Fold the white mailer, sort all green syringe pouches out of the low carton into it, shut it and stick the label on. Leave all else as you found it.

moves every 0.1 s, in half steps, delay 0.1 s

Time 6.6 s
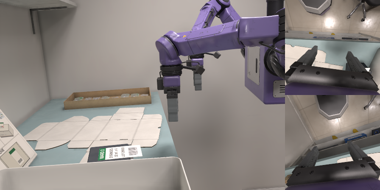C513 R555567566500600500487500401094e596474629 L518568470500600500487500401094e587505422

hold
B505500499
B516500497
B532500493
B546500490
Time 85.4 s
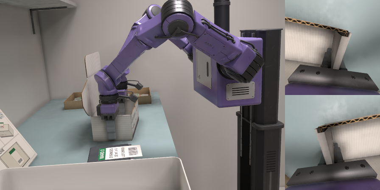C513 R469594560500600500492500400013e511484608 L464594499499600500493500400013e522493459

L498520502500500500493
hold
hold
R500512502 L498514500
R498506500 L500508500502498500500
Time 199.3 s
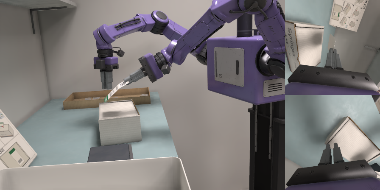C513 R457557548496600500585504448013e517491609 L478545510410542488458409494000e577479463

L481544594
L488538559
L495520526
hold
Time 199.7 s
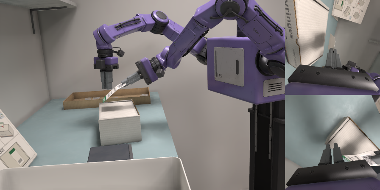C513 R457557549496600500585503448013e517491609 L475551528410541487459409494000e567483478

hold
hold
hold
L500500502
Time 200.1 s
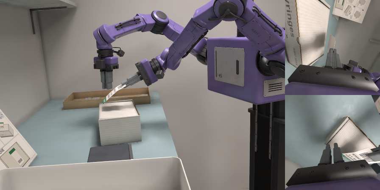C513 R457557548496600500585504448013e517491609 L475551528410541487460409494000e566483479

R502502488 L500512502
R505508464 L497534506500502500500
R506514440 L499550506500504500500
R505516430 L503550504
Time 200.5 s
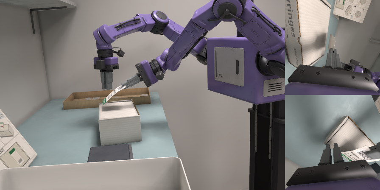C513 R457558546496600500585503448013e516492607 L474553529410541488460409494000e565484479

R506518428 L510540501e484518502
R507518430 L514536502e486516502
R508526437 L516532502e487516504
R507538448 L512532504e489514507
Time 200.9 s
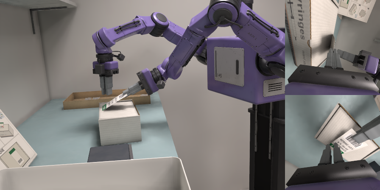C513 R458561534496600500585503448013e516494596 L476562530409541489459409495000e562487480

R503546464 L508530501
R500548482 L506528501
R499542494 L504520501
R500536500
